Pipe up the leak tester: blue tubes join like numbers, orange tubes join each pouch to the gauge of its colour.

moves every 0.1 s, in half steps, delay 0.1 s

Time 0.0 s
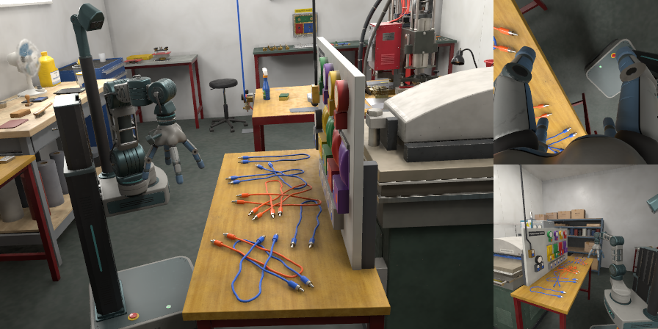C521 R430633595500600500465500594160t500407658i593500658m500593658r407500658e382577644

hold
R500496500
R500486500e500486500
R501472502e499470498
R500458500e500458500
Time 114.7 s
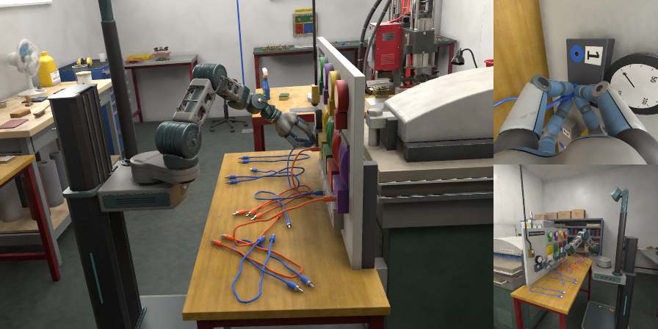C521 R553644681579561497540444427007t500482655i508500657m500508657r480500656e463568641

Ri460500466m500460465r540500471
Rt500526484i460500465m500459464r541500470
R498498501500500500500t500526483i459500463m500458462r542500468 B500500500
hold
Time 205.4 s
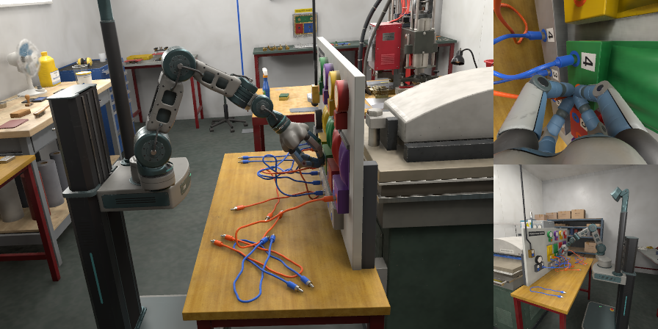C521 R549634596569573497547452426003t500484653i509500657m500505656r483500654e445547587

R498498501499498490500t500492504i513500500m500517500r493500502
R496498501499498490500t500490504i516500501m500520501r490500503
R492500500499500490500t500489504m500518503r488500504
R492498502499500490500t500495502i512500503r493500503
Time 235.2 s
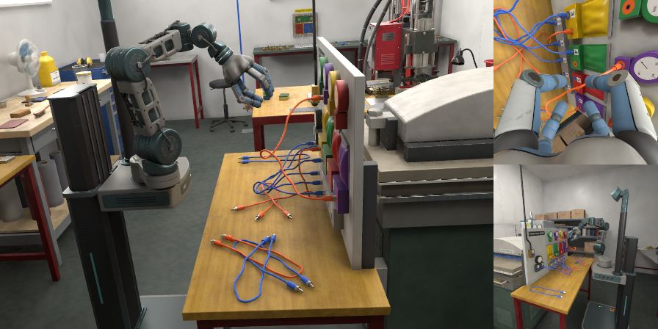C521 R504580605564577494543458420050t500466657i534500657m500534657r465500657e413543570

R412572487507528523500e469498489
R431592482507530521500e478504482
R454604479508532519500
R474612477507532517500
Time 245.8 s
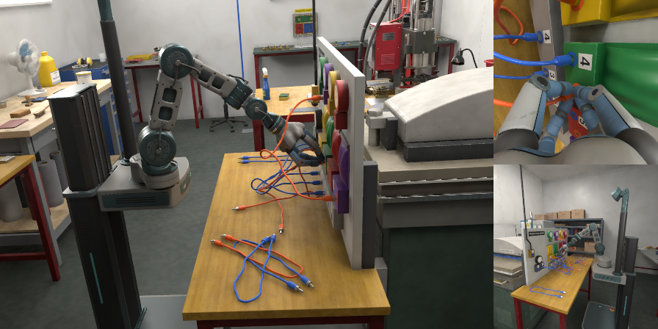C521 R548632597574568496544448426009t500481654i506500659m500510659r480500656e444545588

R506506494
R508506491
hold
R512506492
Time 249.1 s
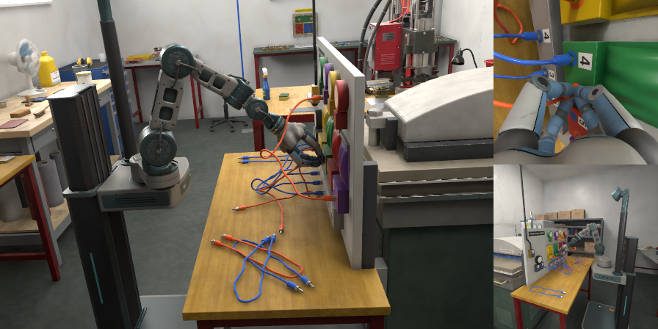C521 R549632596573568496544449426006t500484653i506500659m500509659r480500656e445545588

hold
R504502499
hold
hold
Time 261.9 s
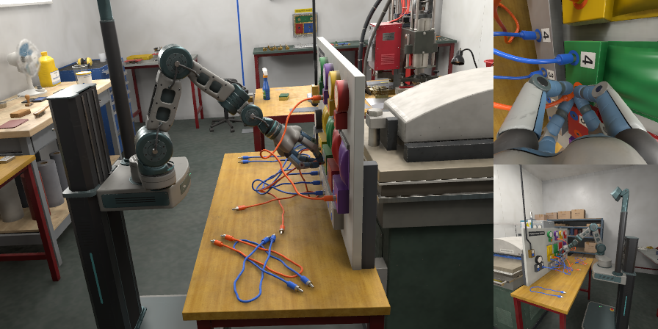C521 R548633596578562497541445428008t500481655i508500657m500508656r481500656e444545588

R527502500
R529502499
hold
hold
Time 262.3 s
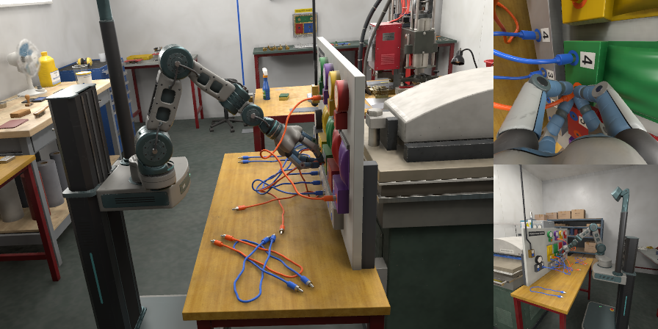C521 R548633596578562497541445428008t500481654i508500657m500508656r481500656e445546588

R515502500
R503498501
R504498501
R509498501
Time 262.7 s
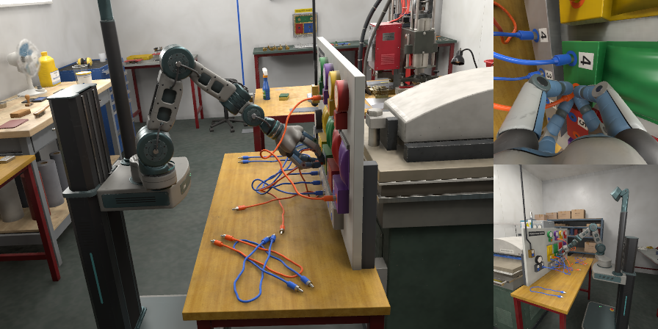C521 R549633596579562497541445427008t500481655i508500657m500508656r481500656e445545588

R513500502
R517500501
R521500500
R525502500
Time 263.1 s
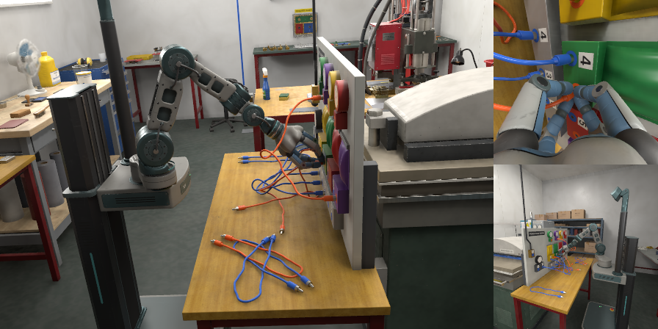C521 R549633596578562497541445427008t500481654i508500657m500508656r481500656e445546588

R527502500
R531502499
R535504499
R537504499
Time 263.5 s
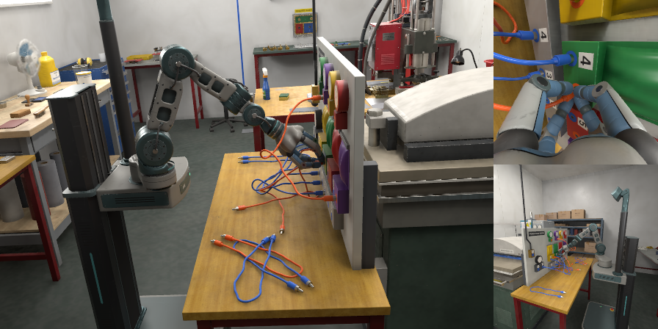C521 R549633596578563497541445427008t500481654i508500657m500508656r481500656e446546588

R537504499
hold
hold
R521502500
R506502500
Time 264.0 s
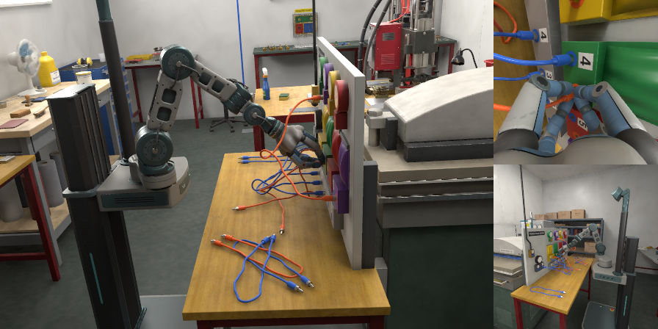C521 R549633596578563497541445427008t500481654i508500657m500508656r481500656e446546588

R497502499
R492502500
hold
hold
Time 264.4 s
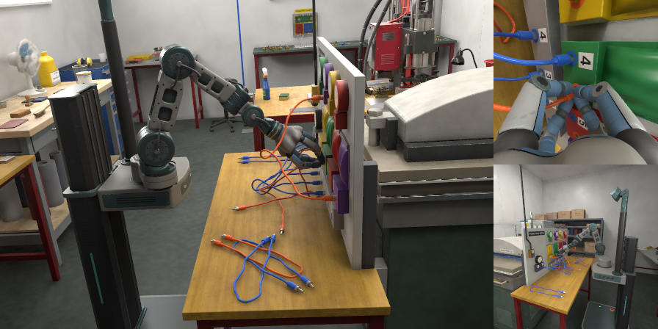C521 R549633596579561497540444427008t500481654i508500657m500508656r481500656e445545588

R498498501500500500500
hold
hold
hold
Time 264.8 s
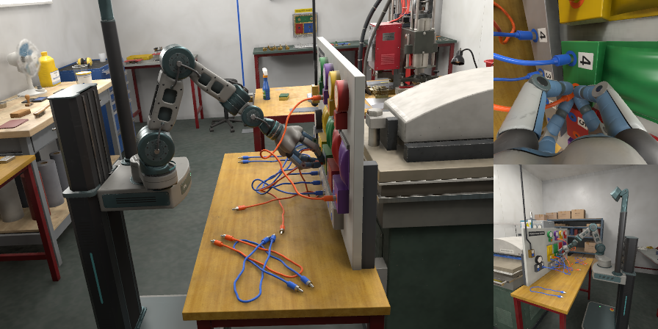C521 R549633596579561497540444427008t500481654i508500657m500508656r481500656e445545588

Rt500531479i454500453m500455454r546500460
Rt500514493i477500485m500477485r523500487
Rt500499500i501500500m500501500r499500500
R497500499t500497500i504500500m500504500r497500500
hold
Ri502500499m500502499
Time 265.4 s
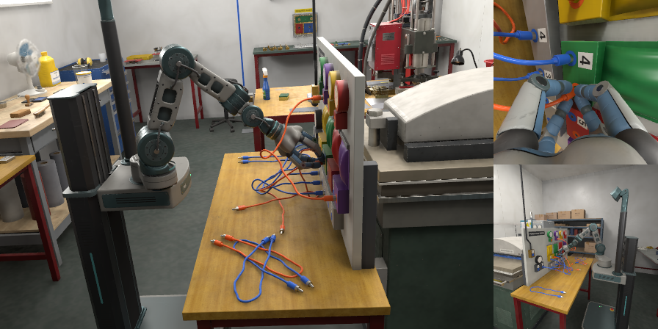C521 R549633596580561497540444427014t500478655i510500658m500511657r478500657e445545588

R498500501t500498499i503500499m500503499r498500499
R484498501501500502500t500492501i516500500m500515500r493500500
R465496502499500504500t500490502r491500501
R440494502500500506500t500493502r494500501
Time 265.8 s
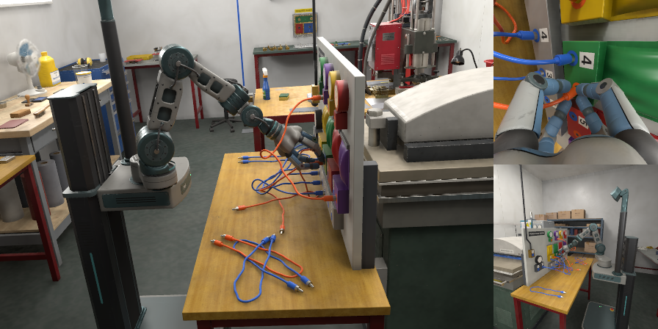C521 R547633596579561497540444427022t500475655i516500657m500516656r476500656e443545588

R420494504499500509500t500495501i510500500m500511500r495500501
R399492504499500511500i509500501m500510501r495500501
R386492504498500513500t500498501m500507501
R378492506498500515500i504500500e393494473
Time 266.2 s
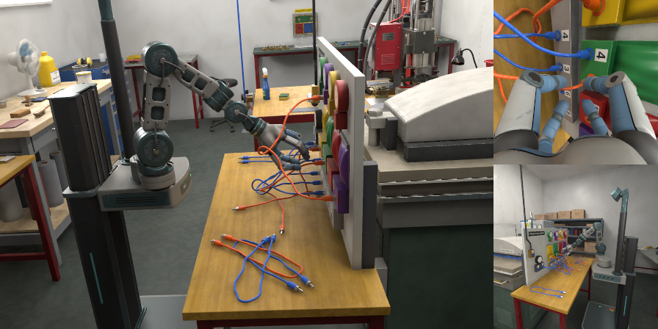C521 R531632597575565496543446428045t500466657i531500657m500531657r468500657e430542585

R377494509497500518500m500501500e392498475
R374494514493492523500
R383496520487484531500
R403498524480474538500
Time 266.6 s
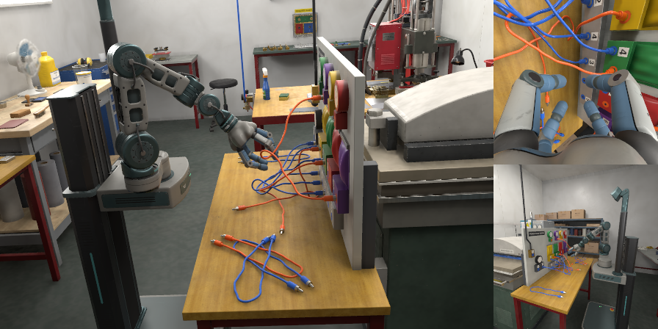C521 R505630599567574495551449430050t500466658i535500657m500534658r466500658e408540579

R420498527475464539500
R447500531475456539500
R466502532479452540500
R482502531480450538500
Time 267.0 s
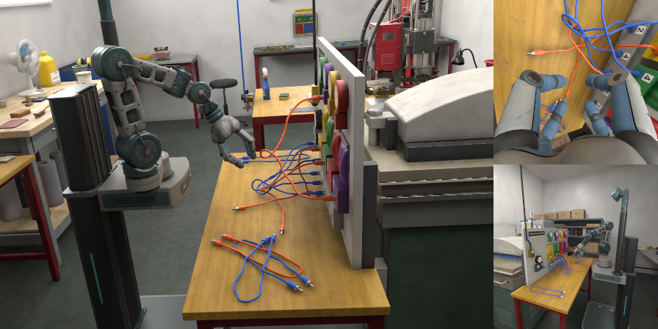C521 R487630604547588496577456454050t500466658i535500657m500534658r465500658e402541574

R491500530484448534500
R495502531485448534500
R498504528489448533500
R498508528491446532500
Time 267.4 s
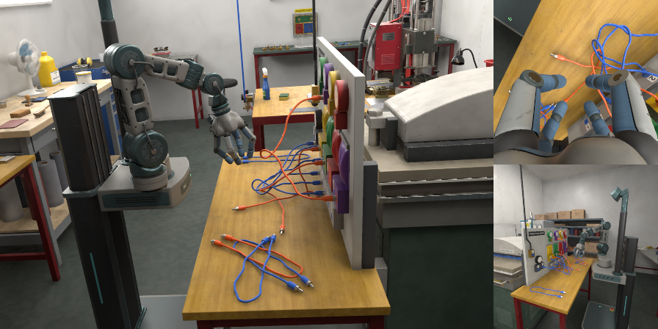C521 R484631610524597497597475491050t500466658i535500657m500534658r465500658e411541577

R497508524492444530500
R496510522496444526500
R494512521498444526500
R493514519498442526500
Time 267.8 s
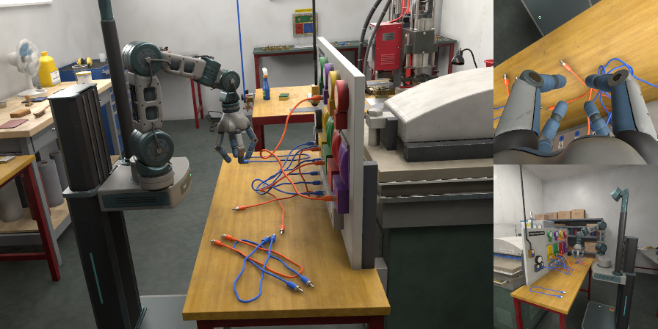C521 R482632615504600497595497532050t500466658i535500657m500534658r465500658e422541583

R491516518499442523500
R490518514503442522500
R487520512502442520500
R487522510504442520500
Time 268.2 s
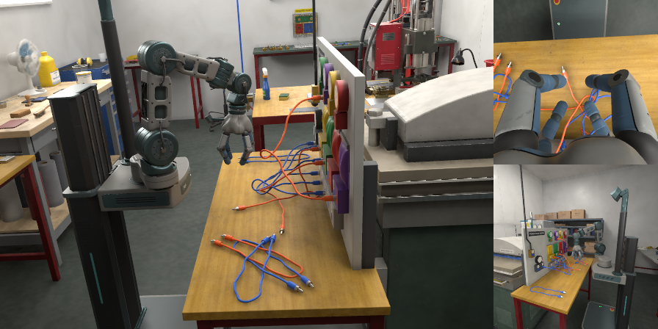C521 R480636619488599495572512568050t500466658i535500657m500534658r465500658e432541588

R486524509504442520500
R487526504506442519500
R488526502508440519500
R492526500508442520500
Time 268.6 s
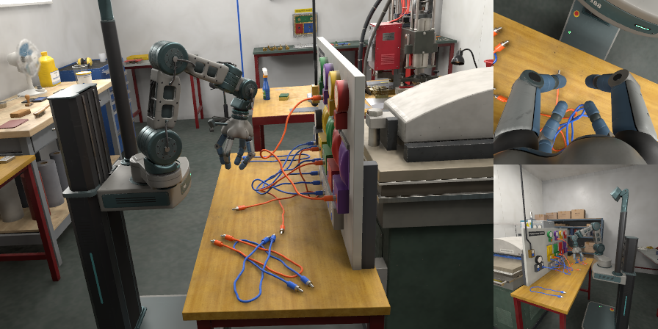C521 R477641620477597490535518592050t500466658i535500657m500534658r465500658e439543592

R496528501510444524500
R502528499514444525500
R504528499517446526500
R505526496517448528500e552530519
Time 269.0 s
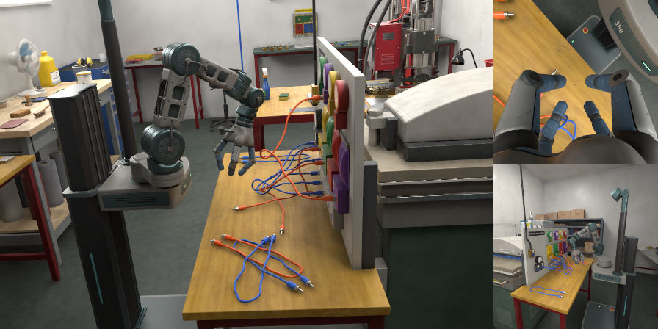C521 R476647620464592486486510599050t500466658i535500657m500534658r465500658e451546598

R510526497520450529500
R513528494522452531500
R515528493525452532500
R517528495525454534500
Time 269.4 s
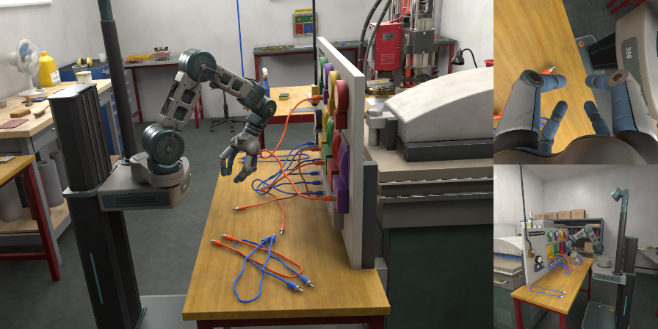C521 R477652619452586483455492589050t500466658i535500657m500534658r465500658e460552601

R517526495527458532500
R517524493525464528500
R515520493522472524500
R513514494517480520500
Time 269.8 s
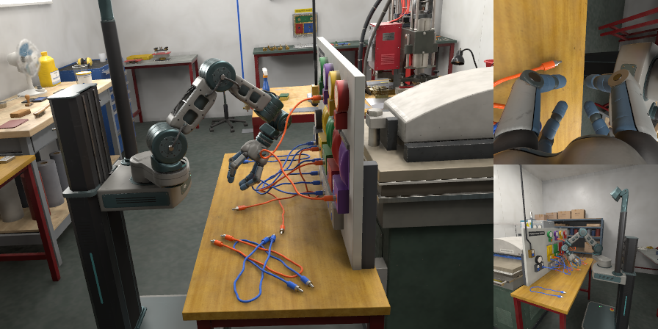C521 R480657618438576481435464567050t500466658i535500657m500534658r465500658e474561604

R510510497513486515500
R504506499509492508500
hold
R500500500
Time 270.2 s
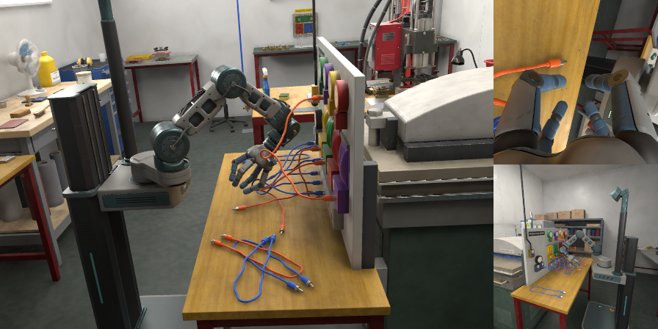C521 R482659617431570481433450555050t500466658i535500657m500534658r465500658e481566605

hold
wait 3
R502500499
hold
hold
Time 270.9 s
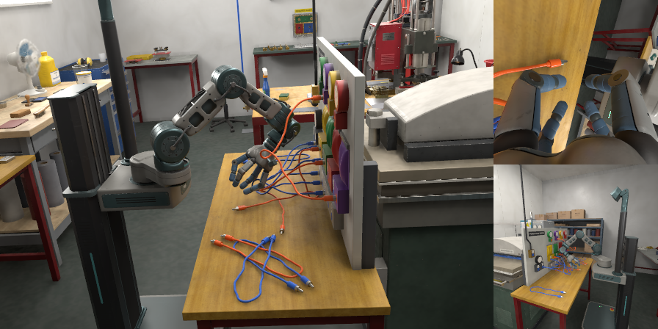C521 R482659617432571482433450555050t500466658i535500657m500534658r465500658e481566605

hold
R499500484499502503500t500503499i497500499m500496499r504500499
R499504465497502505500t500511496i484500494m500484494r516500494
R500518448497504505500t500505498i493500498m500493498r508500498
R500532448497504505500t500512495i481500492m500482492r519500492
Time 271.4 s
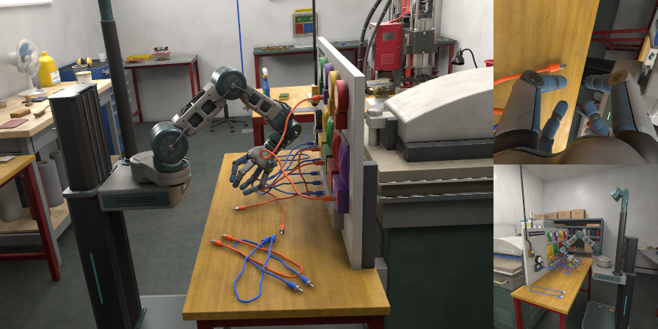C521 R482660614430569482435449556043t500469657i531500656m500530656r469500657e481567602

R500544466499502504500t500496502i506500503m500507503r493500503
R500550487t500495503
R500544500
R498530501499500498500
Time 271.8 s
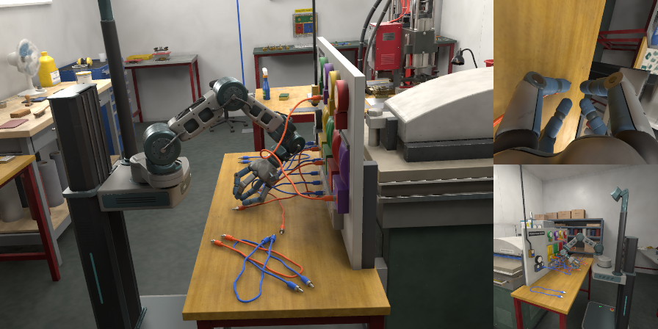C521 R482669606427567483438447558039t500470657i528500656m500528656r472500656e482577599

R498514501t500499500
hold
hold
R503502501500494500500
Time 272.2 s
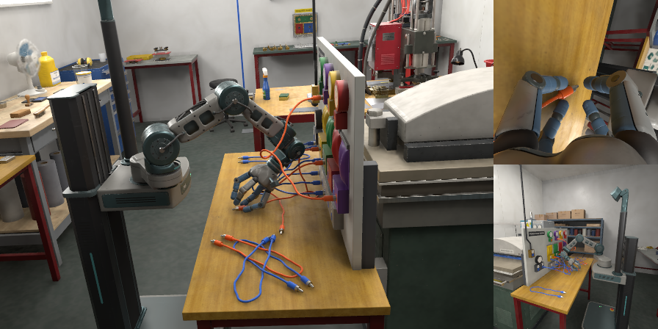C521 R482672606428567482437448558043t500469657i531500657m500531657r469500657e482578599

R503504503500490500500t500504500i496500500m500496500r504500500
R501506504500492500500
R501508502t500504500m500496500r504500500
R500508500t500504500i496500500m500496500r504500500
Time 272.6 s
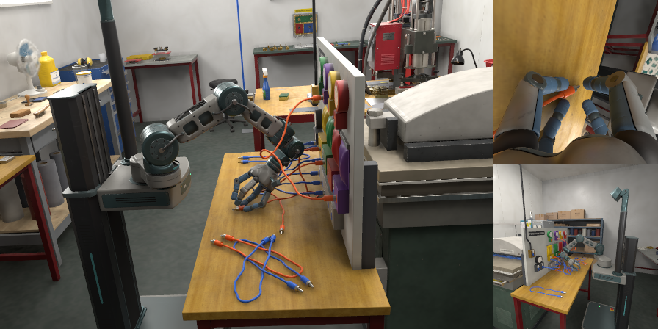C521 R482673607429567479435448555038t500472657i529500657m500529657r472500657e481579601

R500510500t500503501i496500500m500496500r503500501
Rt500503501i496500500m500496500r502500501
Rt500497501i496500500m500496500r497500501
R497506499i496500500m500496500
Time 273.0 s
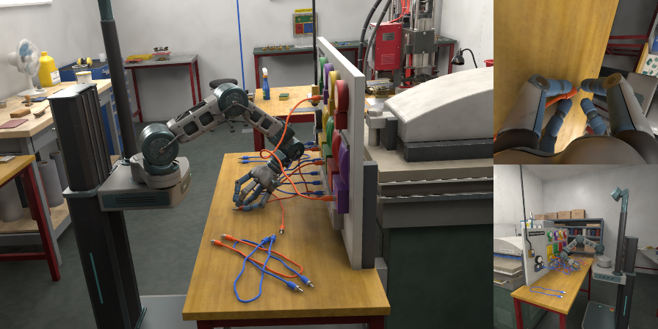C521 R483673607429567479434448555028t500478657i525500657m500525657r478500656e481580601

Ri496500500m500496500
Ri496500500m500496500
Ri496500500m500495500
Ri496500500
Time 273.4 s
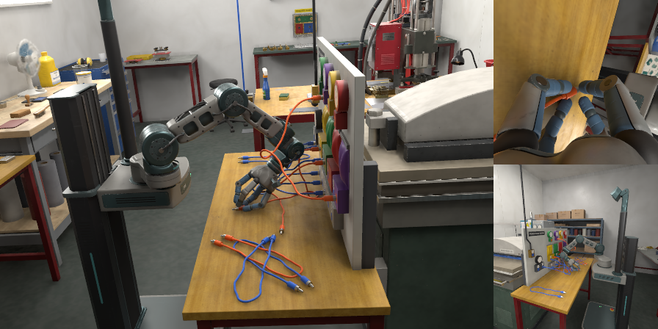C521 R483674607429567479434448555023t500478656i520500657m500520657r478500656e481580601

Ri496500500m500495500
Ri496500500m500495500
Ri496500500m500495500
Ri496500500m500495500
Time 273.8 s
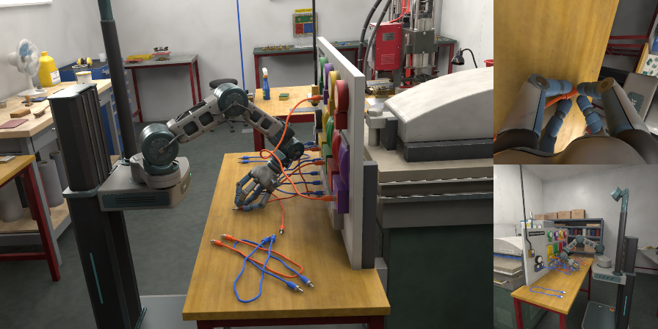C521 R483674607429567479434448555017t500478656i515500657m500514657r478500656e481580601

R498504501i496500500m500495500
R498502501i496500500m500495500
Ri500500501m500495500
Rt500503499i491500495m500490495r506500498
Rt500516492i472500481m500472480r524500487
Rt500527483i458500463m500459462r539500472
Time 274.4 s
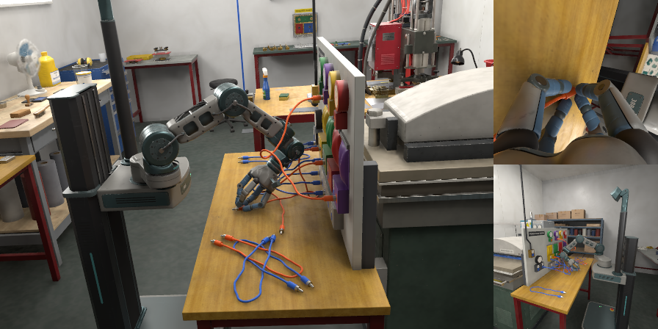C521 R483673607429567479434448555013t500478656i513500658m500509658r477500656e481580601

Rt500527483i458500463m500460462r539500471
Rt500520488i465500471m500467471r531500479
R499496498t500518490i468500475m500470475r528500482
R497480499499502498500
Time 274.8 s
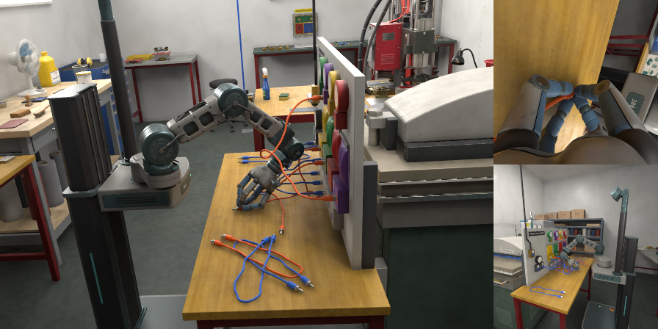C521 R483674607429567479434448555006t500481654i510500656m500506656r481500654e481580601

R492462502496506495500
R481444506490516487500
R468434510483526480500
R457434511479536473500t500519489i465500473m500468473r530500480
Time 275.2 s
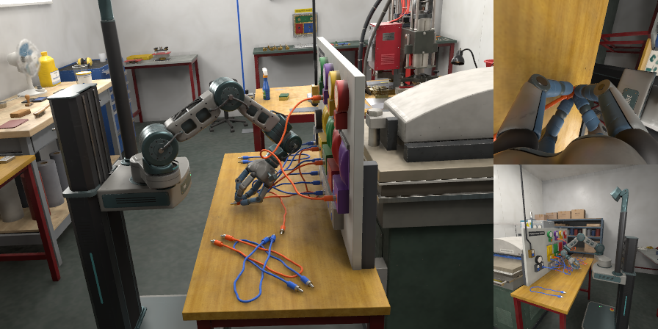C521 R481667607431570480435453560006t500481654i510500656m500506656r481500654e477573600

R454440512478542471500t500522487i462500468m500464468r534500476
R453448510479544473500t500525484i459500462m500461463r538500471
R453454510480546475500t500526483i457500460m500460460r539500469
R454460512482548474500
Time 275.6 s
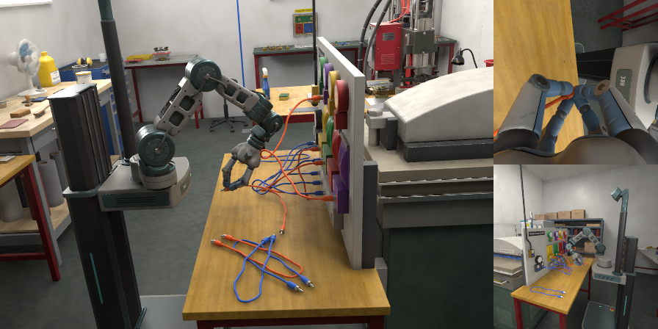C521 R472654610442580487448476582006t500481654i510500656m500506656r481500654e460556595

R452462513483548474500
R453462510486550475500
R459462509488550476500
R466460504491552478500
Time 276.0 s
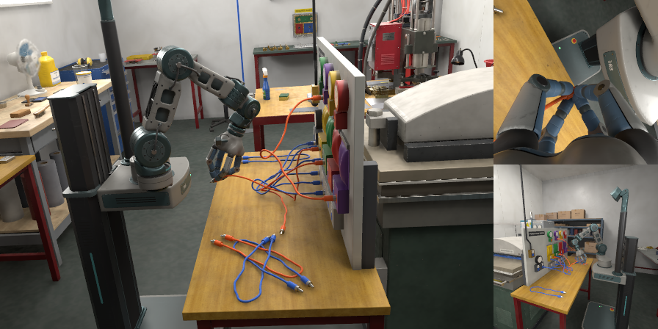C521 R462646613456589494477495597006t500481654i510500656m500505655r482500654e440546590

R468460499493552479500
R475458495495552478500
R481454491497552478500
R490452487500552479500e401496477
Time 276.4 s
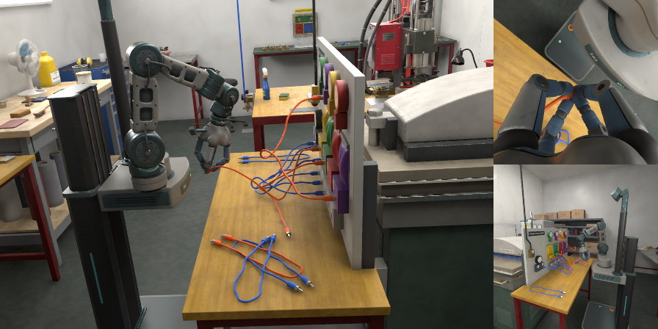C521 R456638613471596503515501599005t500481654i510500656m500505655r482500654e419541582

R497450482502552480500
R505446475507554481500
R518444469509552481500
R529442459511552480500
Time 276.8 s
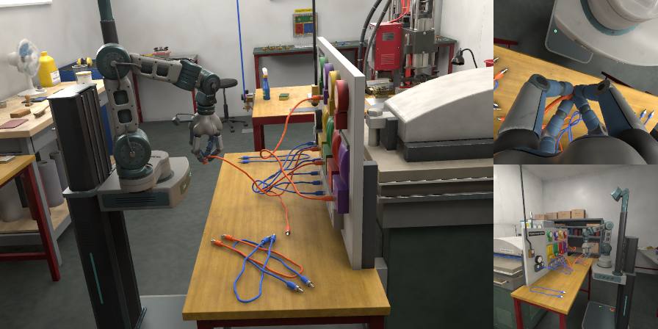C521 R455627610489599512551495586005t500481654i510500656m500505655r482500654e399541578

R540438452514552479500
R548436447515552481500
R554436445515550481500
R559438448516552483500
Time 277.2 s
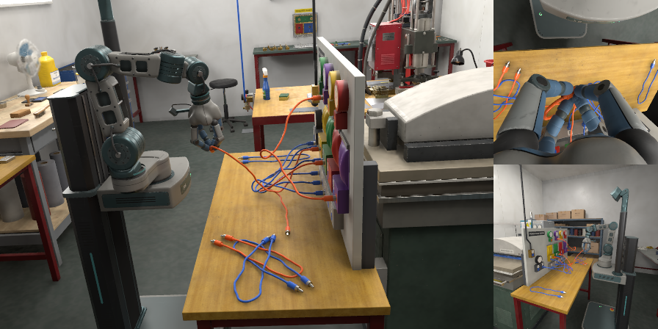C521 R464614601511597522577478560005t500481654i510500656m500505655r482500654e388541580

R562442451516552483500
R565444454514552483500
R569448458514554485500
R569450460514554485500
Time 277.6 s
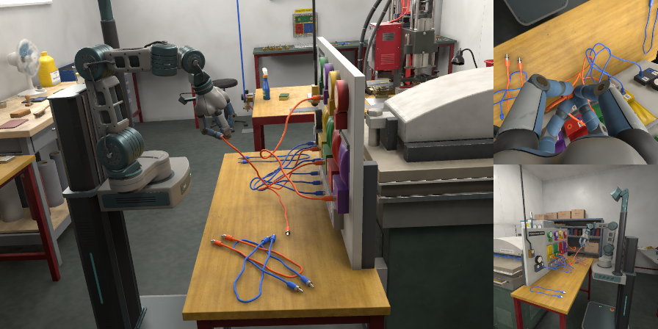C521 R477602590531592525590463524005t500481654i510500656m500505655r482500654e389541582

R572452463514554485500
R573456467512554484500
R574458469512554484500
R577460470513552481500
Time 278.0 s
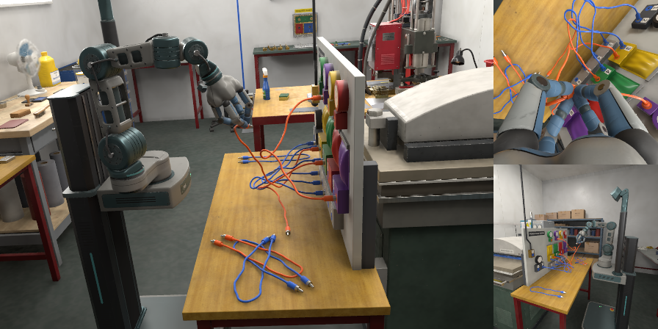C521 R493592582549585518587453484005t500481654i510500656m500505655r482500654e392541581

R583462470515552481500
R591464470517550480500
R600468471519546479500
R603474474517538480500
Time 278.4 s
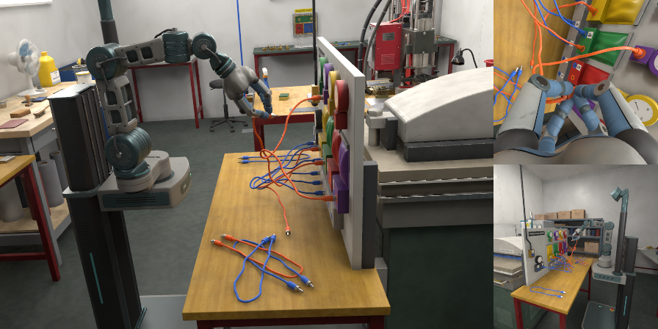C521 R511583575564577506568448449005t500481654i510500656m500505655r482500654e398541579

R602482479514532483500
R594490485508522487500m500460461r539499469
R581498491504512492500
R559500494501506496500r539499469e553510494
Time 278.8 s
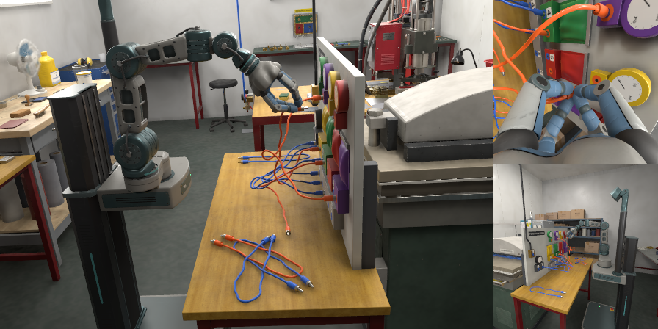C521 R532579570573569499548448429005t500481654i510500656m500505655r482500654e413541578

R539502498r539499469
R516502499r539499469
R507500502499500498500r539499469
Rr539499469
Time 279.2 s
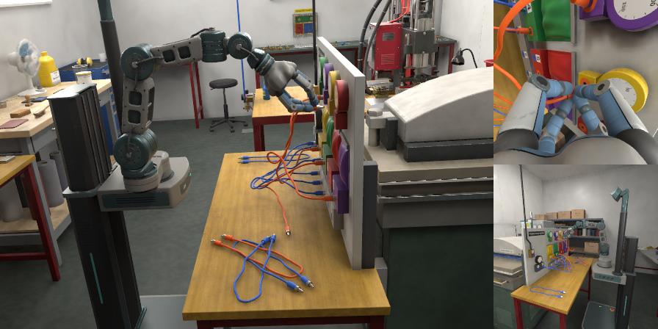C521 R541579569574567497545448427005t500481654i510500656m500505655r482500654e422542577

Rr539499469
Rr539499468
Rr539499468
Rr539499468
